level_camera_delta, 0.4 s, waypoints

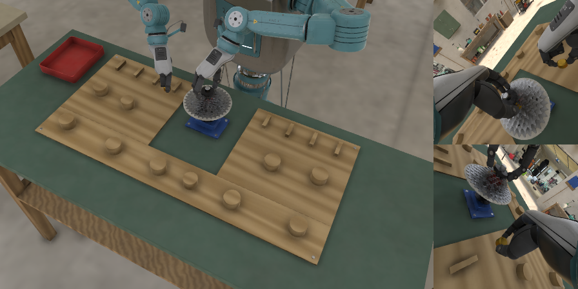R -147 888 936, 0 100 0, 13 0 -99, 8, tips 15 31 124, 15 63 125, 7 45 63. L -13 813 842, -2 100 -1, 70 2 71, 44, tips 16 -17 124, 24 -76 125, 6 -77 126. Base. Camera 960, 1 79 62, 100 -2 0

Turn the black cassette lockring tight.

R500500500500500500492t501517494i503483494m500500500 L498500499500404500490t500495500i500505500m500505500 B500500500
